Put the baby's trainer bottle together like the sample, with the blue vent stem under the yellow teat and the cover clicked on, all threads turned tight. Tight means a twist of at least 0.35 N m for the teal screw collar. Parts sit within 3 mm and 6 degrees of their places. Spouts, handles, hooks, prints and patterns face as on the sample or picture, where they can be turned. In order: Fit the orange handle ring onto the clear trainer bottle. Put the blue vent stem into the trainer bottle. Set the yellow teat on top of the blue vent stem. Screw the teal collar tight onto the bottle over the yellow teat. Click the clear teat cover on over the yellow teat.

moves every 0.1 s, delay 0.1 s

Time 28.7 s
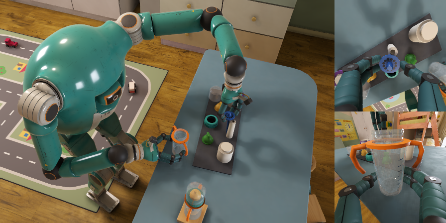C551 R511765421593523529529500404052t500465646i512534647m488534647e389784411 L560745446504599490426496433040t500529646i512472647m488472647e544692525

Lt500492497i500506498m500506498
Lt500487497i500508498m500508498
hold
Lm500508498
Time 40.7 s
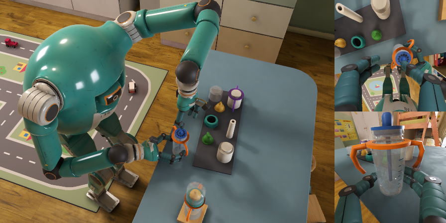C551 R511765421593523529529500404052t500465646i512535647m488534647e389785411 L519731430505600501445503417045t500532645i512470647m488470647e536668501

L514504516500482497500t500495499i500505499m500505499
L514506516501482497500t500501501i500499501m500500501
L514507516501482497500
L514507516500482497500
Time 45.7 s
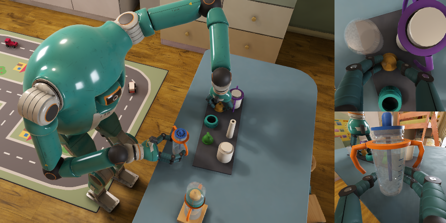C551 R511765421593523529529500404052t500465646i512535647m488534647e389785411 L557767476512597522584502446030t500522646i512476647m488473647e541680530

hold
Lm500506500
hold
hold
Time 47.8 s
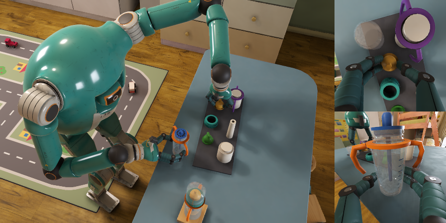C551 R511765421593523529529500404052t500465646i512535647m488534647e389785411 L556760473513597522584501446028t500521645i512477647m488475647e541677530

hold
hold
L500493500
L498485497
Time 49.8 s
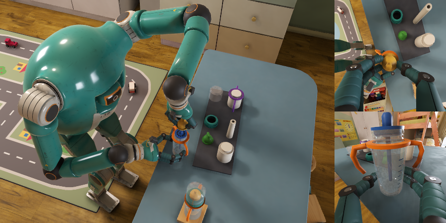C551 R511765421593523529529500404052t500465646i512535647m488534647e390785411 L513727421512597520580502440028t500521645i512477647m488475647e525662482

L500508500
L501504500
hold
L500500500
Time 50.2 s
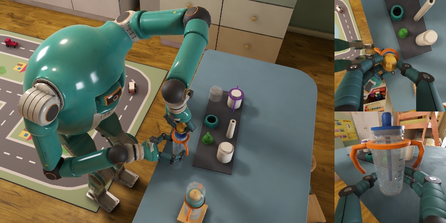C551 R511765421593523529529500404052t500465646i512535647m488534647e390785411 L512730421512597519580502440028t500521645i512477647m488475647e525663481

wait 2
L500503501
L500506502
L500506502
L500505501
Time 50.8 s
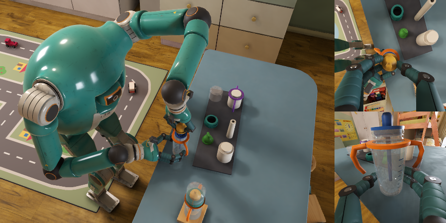C551 R511765421593523529529500404052t500465646i512535647m488534647e390785411 L512731421512597519580502440028t500521645i512477647m488475647e525664481

L500506500
L500508500
L500509500
L500509500
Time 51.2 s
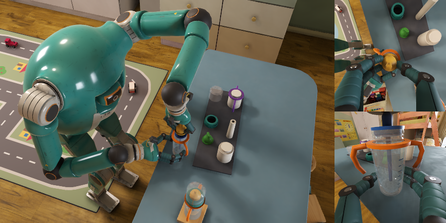C551 R511765421593523529529500404052t500465646i512535647m488534647e390785411 L512734422512597519580502440028t500521645i512477647m488475647e526665481

L500508500
L500506500
hold
L499501500
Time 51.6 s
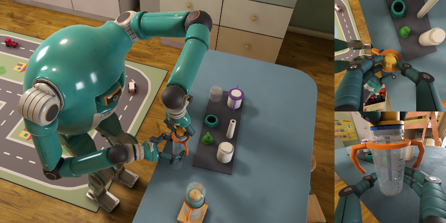C551 R511765421593523529529500404052t500465646i512535647m488534647e390785411 L512737422512597519580502440028t500521645i512477647m488475647e526667480

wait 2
Lt500496499i500504499m500502500
Lt500499500i500501500m500501500
Lt500501500i500499500m500499500
Lt500502500i500498500m500498500
Lt500503500i500497500m500496500
Lt500504500i500496500m500495500
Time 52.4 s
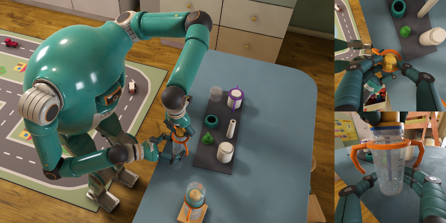C551 R511765421593523529529500404052t500465646i512535647m488534647e390785411 L512737422512597519580502440030t500523646i512476647m488475647e526667480

Lt500507500i500495500m500495500
Lm500498500
hold
hold
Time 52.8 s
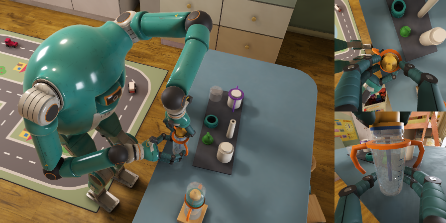C551 R511765421593523529529500404052t500465646i512535647m488534647e390785411 L512738422512597519580502440041t500529646i512472647m488470647e526667480

hold
hold
L500493500
L501485501
L505477505499499500500e499487509
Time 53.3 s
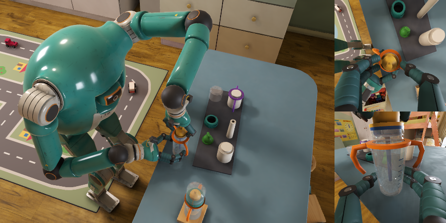C551 R511765421593523529529500404052t500465646i512535647m488534647e390785411 L512735422512597519580502440043t500530646i512471647m488470647e526666481

L510476510498498501500t500504500i500496500m500497500e503487517
L521491521497496502500t500512500i500488500m500488500e513494532
L530510531495494503500t500515500i500485500m500485500
L533520535494493503500
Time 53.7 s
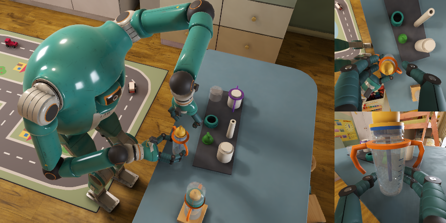C551 R511765421593523529529500404052t500465646i512535647m488534647e389785411 L519730428510598516582501443056t500537646i512464647m488464647e528662489

L532524534494493503500
L531525533495493502500
L532526533495493502500
L531526531495493503500
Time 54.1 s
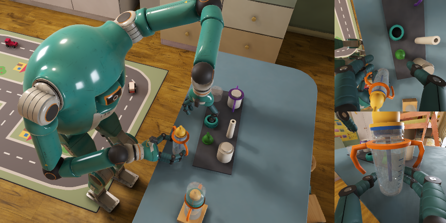C551 R511765421593523529529500404052t500465646i512535647m488534647e389785411 L533740443505600508588499453073t500546646i512456647m488455647e537668509

L528527529495494503500e505513537
L523528524496495502500
L517527518497496501500
L509521510
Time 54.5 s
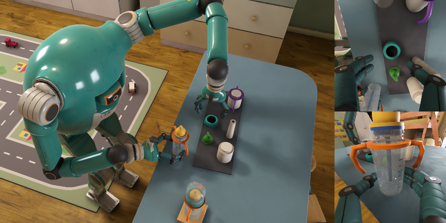C551 R511765421593523529529500404052t500465646i512535647m488534647e389785411 L545752455501600501592500461074t500546646i512455647m488455647e540674525

L503513503
L500507500
L500503500499500500500
hold
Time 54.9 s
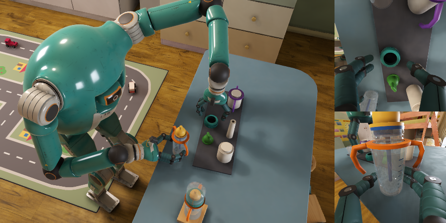C551 R511765421593523529529500404052t500465646i512535647m488534647e389785411 L546758457501600500592500462074t500546646i512455647m488455647e541678528

hold
L500500499
hold
Rt500514497i500487497m500489498 L500501500
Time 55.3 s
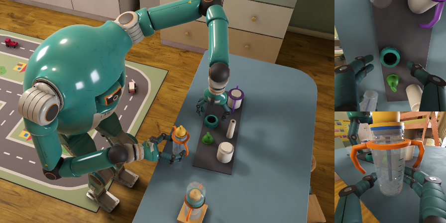C551 R511765421593523529529500404052t500465646i512535647m488534647e389785411 L546758457500600499592499462074t500546646i512455647m488455647e541678528

Rt500523494i500480495m500482496 L500505500t500495500i500504500m500504500
Rt500528492i500477494m500478495 L500511500t500498500i500502500m500502500
Rt500529491i500477494 L500516499t500493500i500506500m500506500
Rm500478495 L500519499t500501500i500500499m500501500
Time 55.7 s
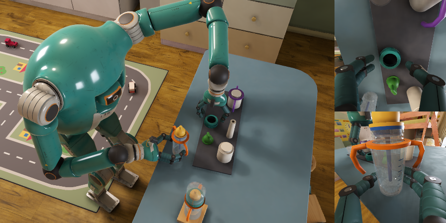C551 R511765421593523529529500404051t500465646i512534647m488534647e389785411 L546761457500600499592499462069t500543646i512457647m488457647e541679528

L501515500i500499500
L500510500i500498500m500498500
L500506500
L500503500
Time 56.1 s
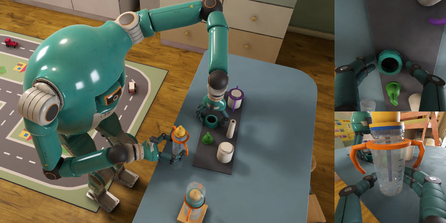C551 R511765421593523529529500404051t500466645i512534647m488534647e389785411 L546767456500600499592499462069t500544646i512458647m488458647e542682526

L500501500
Lt500496500i500504500m500504500
Lt500495500i500505500m500505500
hold
Lt500495500i500505500m500505500
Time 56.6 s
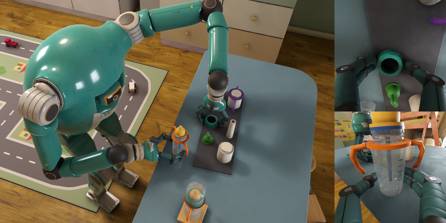C551 R511765421593523529529500404051t500466645i512534647m488534647e389785411 L546768456501600499592499462064t500541646i512460647m488460647e542683526

Lt500495500i500505500m500505500
Lt500495500i500505500m500505500
Lt500495500i500505500m500505500
Lt500500499i500501500m500505500
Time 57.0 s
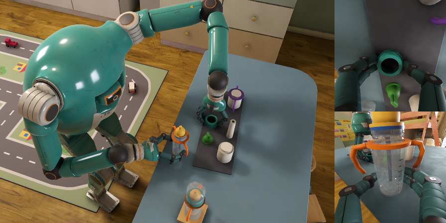C551 R511765421593523529529500404051t500466645i512534647m488534647e389785411 L546768456501600499592499462054t500536646i512465647m488465647e542683526

Lt500494499i500504499m500504499
Lt500483496i500512497m500511497
Lt500472492i500520495m500518495
Lt500471491i500521495m500520495
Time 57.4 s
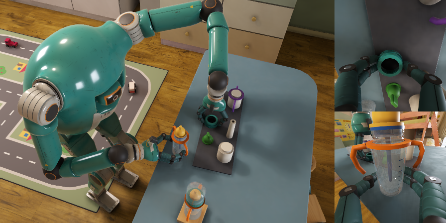C551 R511765421593523529529500404051t500466645i512534647m488534647e389785411 L546768456501600499592499462051t500535645i512467646m488467646e542683526

Li500522495m500522495
hold
hold
L500493500
L499486499500498500500
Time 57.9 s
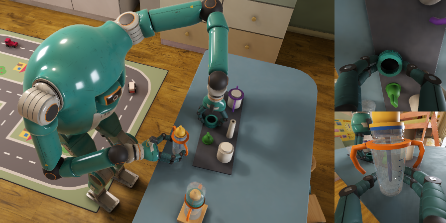C551 R511765421593523529529500404051t500466645i512534647m488534647e389785411 L546767456500600499592499462049t500533645i512467646m488467646e542683526

L495479495500493500500
L491474491501489500500e497486494
L488474488501485500500e496483489
L487476486500483500500
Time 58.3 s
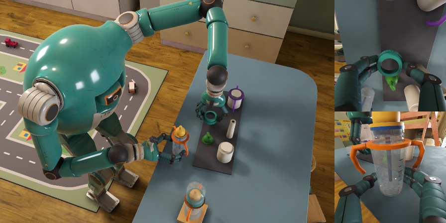C551 R511765421593523529529500404051t500466645i512534647m488534647e389785411 L544757454501600500596499474049t500533645i512467646m488467646e541678526

L487479486500482500500
L487480486500482500500
L487481486500483500500
L487481486500483500500
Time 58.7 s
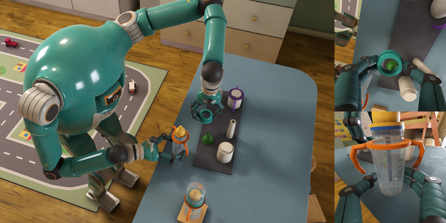C551 R511765421593523529529500404051t500466645i512534647m488534647e390785411 L538748447500600500600500501049t500533645i512467646m488467646e540673520

L486482487500482500500
L487482486500482500500
L487482486500482500500
L486483486500482500500
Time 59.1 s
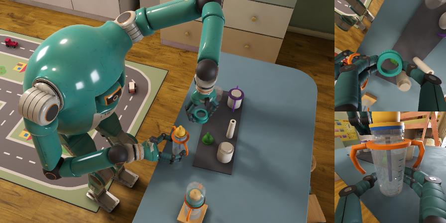C551 R511765421593523529529500404051t500466645i512534647m488534647e389785411 L532740441500600500596500528049t500533645i512467646m488467646e538668515

L487483486500482500500
L487483487500483500500
L487482487500483500500
L486482486500482500500e490485485
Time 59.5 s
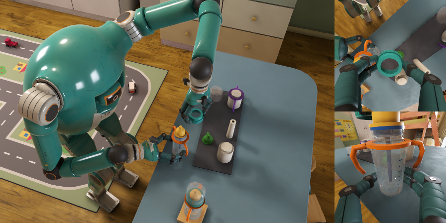C551 R511765421593523529529500404051t500466645i512534647m488534647e389785411 L526732435500600501585500552049t500533645i512467646m488467646e535663509

L487483486500482500500
L487484486500482500500
L487487486500482500500
L486488486500483500500
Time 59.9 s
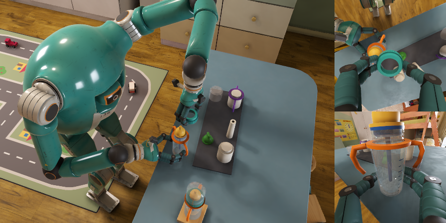C551 R511765421593523529529500404051t500466645i512534647m488534647e389784411 L520725429500600501567500574049t500533645i512467646m488467646e531657502

L487491486500483500500
L487497487500483500500
L490510490500486499500
L493520494500491500500
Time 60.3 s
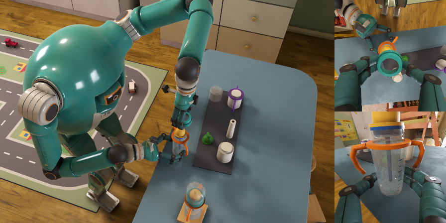C551 R511765421593523529529500404051t500466645i512534647m488534647e389784411 L514722423499600501546499589049t500533645i512467646m488467646e527654496

L497519497
L500513499499499500500
L500507500
L500503500
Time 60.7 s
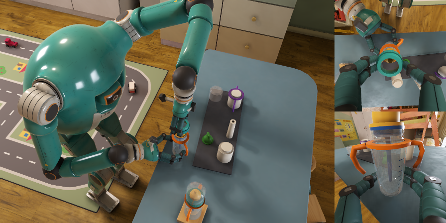C551 R511765421593523529529500404051t500466645i512534647m488534647e389784411 L513729422499600501541499591049t500533645i512467646m488467646e527656493

hold
L500501500
hold
hold
L499506500
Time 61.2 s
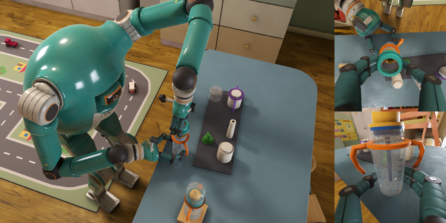C551 R511765421593523529529500404051t500466645i512534647m488534647e389784411 L513730422499600501541500591049t500533645i512467646m488467646e527657493

L499511500
L499512501e498500496
L500509501e497497498
L499505500
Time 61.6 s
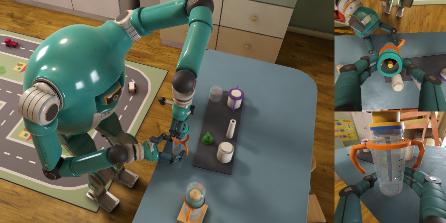C551 R511765421593523529529500404051t500466645i512534647m488534647e389785411 L512734422499600501541499591049t500533645i512467646m488467646e527657492

hold
L500501500
hold
hold
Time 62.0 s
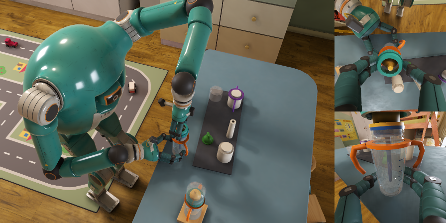C551 R511765421593523529529500404051t500466645i512534647m488534647e389785411 L512735422499600501541500591049t500533645i512467646m488467646e527657492

hold
L501503500
L501506500
L500506501
L500504500e498498498
L501503500
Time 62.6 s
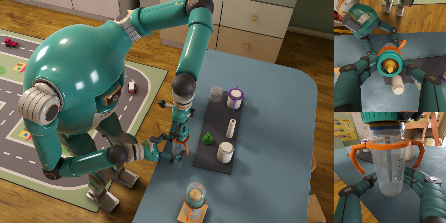C551 R511765421593523529529500404051t500466645i512534647m488534647e389785411 L512737422499600501541500591049t500533645i512467646m488467646e527658492

L501502499
L500503500
L500504500
L500506500
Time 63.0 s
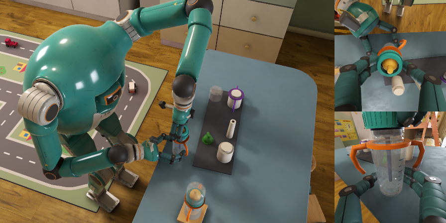C551 R511765421593523529529500404051t500466645i512534647m488534647e389785411 L513738422499600501541500591049t500533645i512467646m488467646e527658491

L500506500
L500505500e498499497
L500505500
hold
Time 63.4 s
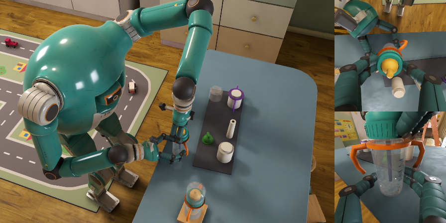C551 R511765421593523529529500404051t500466645i512534647m488534647e389785411 L513741422499600501541500591049t500533645i512467646m488467646e527658491

hold
Rt500529490i500475493m500477494 L500503500501523500500t500471490i500523494m500523494
Rt500531490i500474493m500476494 L500503499501545500500t500470490i500524494m500524494
L500503499501553500500m500524493
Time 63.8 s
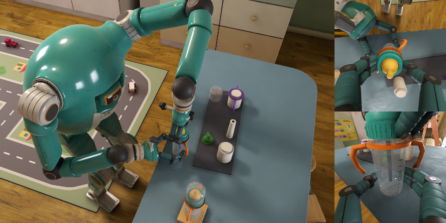C551 R511765421593523529529500404051t500466645i512534646m488534647e389785411 L512741422500600500553500585049t500533645i512467646m488467646e527659491

L500503500501553500500i500525493
L500503500501554500500
L500503500501554500500e505510500
L500503500501554500500
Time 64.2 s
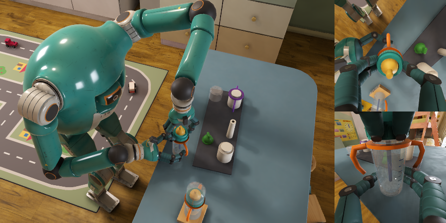C551 R511765421593523528529500404051t500466645i512534646m488534647e389785411 L512741422500600500598499521049t500533645i512467646m488468646e531664491

L500503500501555500500
L500503501501554500500
L500503501501553500500e504508501
L500503501501554500500
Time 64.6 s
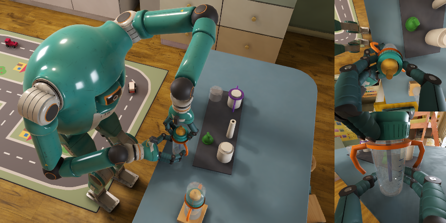C551 R511765421593523528529500404051t500466645i512534646m488534647e389785411 L512741422501600500582499443049t500534645i512467646m488468646e533669492

L499503501501554500500
L500502501501553500500
L500502501501554501500
L500502501501554501500e503508501
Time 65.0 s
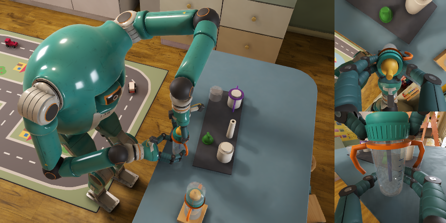C551 R511765421593523528529500404051t500466645i512534647m488534647e389784411 L512741422501600499516499401049t500533645i512467646m488468646e535672492

L500502501500554500500
L500502501500554500500
L500502501501554500500
L500502501501554500500e503507500
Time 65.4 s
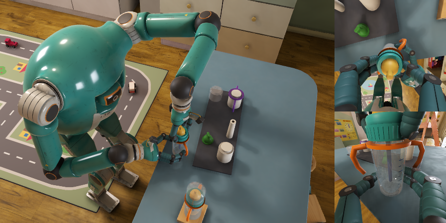C551 R511765421593523528529500404051t500466645i512534646m488534647e390785411 L512741422500600498440499420049t500533645i512467646m488468646e536676493

L500502501501554501500
L501502500501554501500
R500500500 L501502500501554500500
L500502500500554500500e501507498
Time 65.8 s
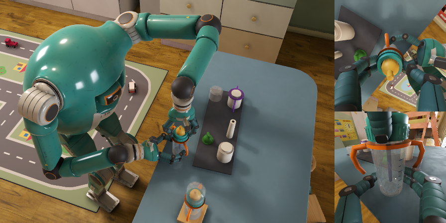C551 R511765421593523528529500404051t500466645i512534647m488534647e389785411 L512742422499600499401499489049t500533645i512467646m488468646e537680493

L500502500501553500500
L500502500501553500500
L500502499501554501500
L500502499501554501500e500505497
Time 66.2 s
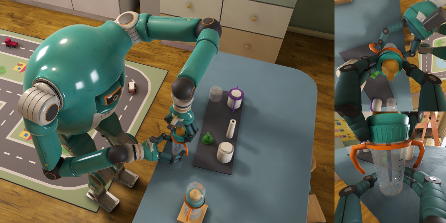C551 R511765421593523528529500404051t500466645i512534646m488534647e389785411 L512742422499600500424499564049t500533645i512467646m488468646e538683493

L500502499500554500500
L500501499500553500500
L500501499501550501500
L500502499501532500500
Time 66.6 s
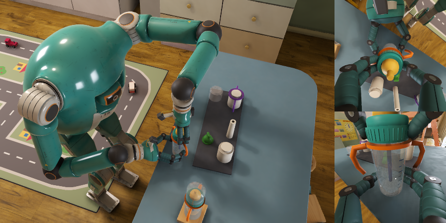C551 R511765421593523528529500404051t500466645i512534646m488534647e389785411 L512742422499600500494500600049t500534645i512468646m488468646e538685492

L500501500500511500500
L500501500
hold
Rt500532488i500473492m500474493 Lt500476493i500518496m500518496
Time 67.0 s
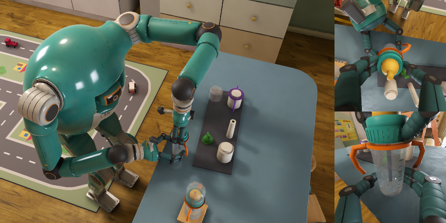C551 R511765421593523528529500404051t500466645i512534646m488534647e389785411 L512742422499600501522500598049t500533645i512468646m488468646e538686492

Rt500533488i500472492m500473493 Lt500492498i500506499m500506499
Lt500501500i500499500m500499500
Lt500502500i500498500m500498500
Lt500502500i500497500m500497500
Lt500503500i500496500m500496500
Lt500506500i500494500m500493500
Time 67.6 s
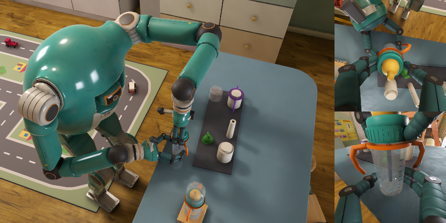C551 R511765421593523529529500404050t500466645i512534646m488534647e389785411 L512742422499600501522499598055t500537645i512465646m488465646e538686491

Lm500495500
Lt500503500
hold
L500500500500496500500
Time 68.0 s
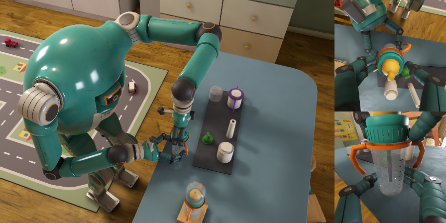C551 R511765421593523529529500404050t500466645i512534646m488534647e389785411 L512742422499600501522499598065t500542645i512460646m488460646e538687491

L500500500500478500500
L500500501500458500500e499493501
L500500501500449499500
L500499500499449499500
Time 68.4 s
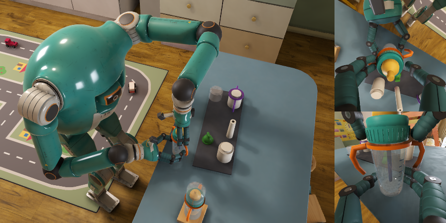C551 R511765421593523529529500404050t500466645i512534646m488534647e389785411 L512742422499600501479499598065t500542645i512460646m488460646e538685492

L500500501499448500500
L500500501499448500500e499492502
L499500500499448500500
L499499500500448500500
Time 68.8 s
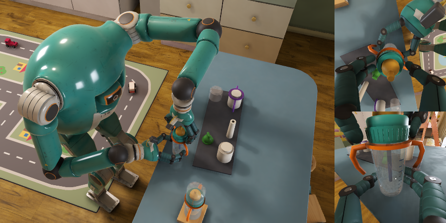C551 R511765421593523529529500404050t500466645i512534646m488534647e389784411 L512742422499600499416499554065t500542645i512460646m488460646e538682493

L500500501500448500500
L500500500499447499500e498490501
L500499500499448499500
L499499500500448500500
